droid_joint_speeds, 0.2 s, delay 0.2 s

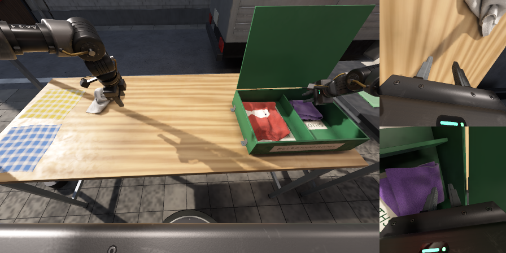R joints 92 52 -117 47 -35 15 6, 711 -621 874, 58 -1 -82, 82 5 57, 26. L joints 112 32 -121 91 -67 3 65, 624 313 941, 25 9 -96, 96 11 26, 48. Torso joints 686. Base. Head 0 52. Camera 126 0 1374, 61 0 -79, 0 -100 0

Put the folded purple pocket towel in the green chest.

[0.51, 0.11, -0.23, 0.41, -0.30, -0.11, 0.15, 0.73, 0.11, 0.00, 0.02, 0.00, -0.08, 0.09, -0.01, 0.56, -0.058, 0.000, 0.000, 0.00, 0.00, 0.00]
